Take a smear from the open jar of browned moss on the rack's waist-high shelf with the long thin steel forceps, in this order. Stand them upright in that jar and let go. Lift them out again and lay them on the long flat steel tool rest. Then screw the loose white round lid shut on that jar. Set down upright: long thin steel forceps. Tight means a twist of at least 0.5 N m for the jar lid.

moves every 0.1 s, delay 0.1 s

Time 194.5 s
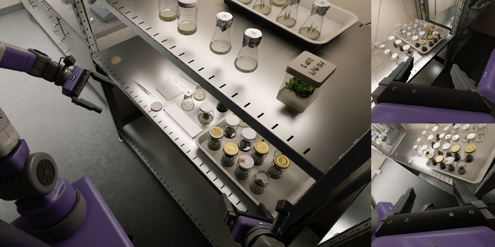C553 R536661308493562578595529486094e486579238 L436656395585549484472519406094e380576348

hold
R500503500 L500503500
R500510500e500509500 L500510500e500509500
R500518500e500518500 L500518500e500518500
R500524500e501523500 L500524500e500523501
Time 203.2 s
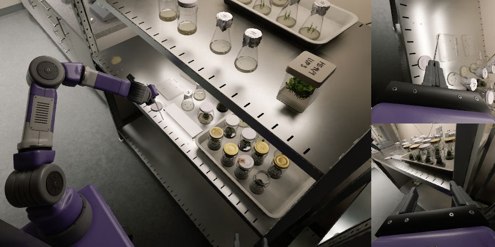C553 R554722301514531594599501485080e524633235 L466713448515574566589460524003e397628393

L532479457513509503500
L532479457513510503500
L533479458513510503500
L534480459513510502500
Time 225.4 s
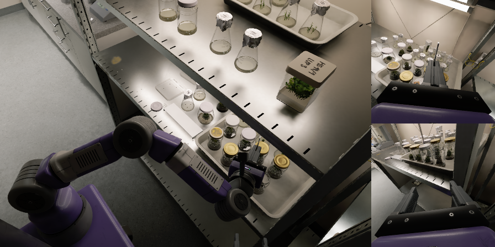C553 R554722301514531594599501485080e524633235 L553673358544527586590488457002e467630344

L461516527483491499500
L462516528483491499500
L462516529483491499500
R500500502 L463516529483491499500
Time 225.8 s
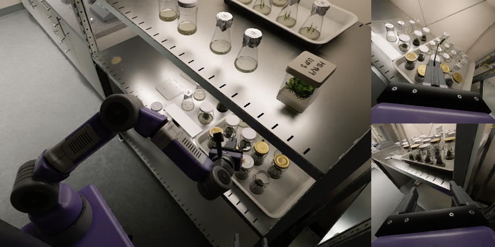C553 R554722301514531594599501485080e524633235 L537680370534547582594478473002e457625358

R500500505500501500500 L464517528483491499500
R499499511501503500500 L465518528483491498500
R499499517501505500500 L466518529483491498500
R498499524501507500500 L468518531483491498500
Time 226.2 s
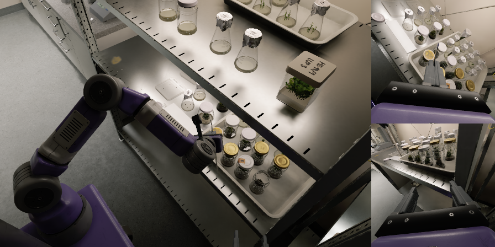C553 R554722305518530594598501481080e525633236 L521687382526565571595471492002e444621371

R498498529501509499500 L470520532483491498500
R498498531502509499500 L471521533484491498500
R500498532502509499500 L472521533484491497500
R502499531501510500500 L473520533484491497500
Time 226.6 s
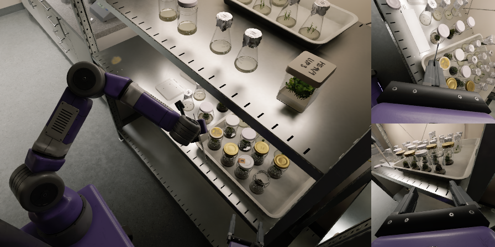C553 R553721318530528591595500469080e526634241 L509696396520580557594468512002e430622381

R504499530500510500497 L473521533484491497500
R510499529500509500500 L474522535484491497500
R515499527499509501500 L476523536484492496500e471516520
R518499526498510501494 L478524536484492496500e473521520
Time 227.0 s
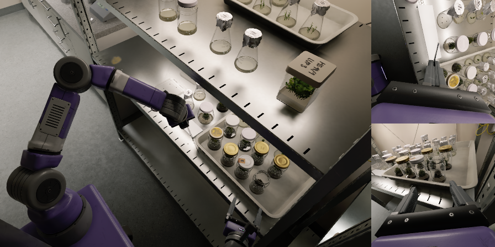C553 R557720331542528586590501456077e528636249 L498705411518590539589469532002e417626389

R518500524498509501495 L478525537484491496500
R516501520498507501500 L479524538484491496500
R513500514499506500500 L480524538485491496500
R508500509499504500500 L484526535486492497500
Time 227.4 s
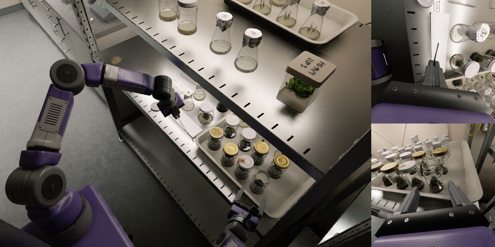C553 R564721339551531580584500446072e528636258 L489716427520596519582473550002e408637396

R504500504 L489527532487492497500
L497528527490494498500
R501500500500501500500 L503526521492496498500
L505522513495497499500
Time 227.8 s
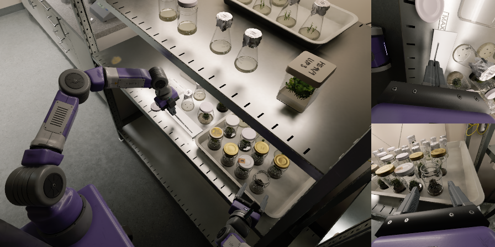C553 R565721340552531579583500445072e528636259 L486727438522597505576480561002e410651400

L504517508
L503511503499499500500
L501505501
L500501500500500500500
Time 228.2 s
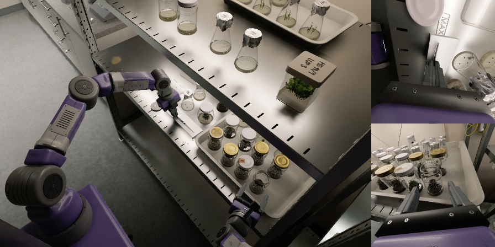C553 R565721340553531579583500444072e528636259 L488733440522597503575481563002e413656400

hold
hold
R501500502 L500500500500500500516
R503500505 L500500500500500500518
R506500510 L499499500
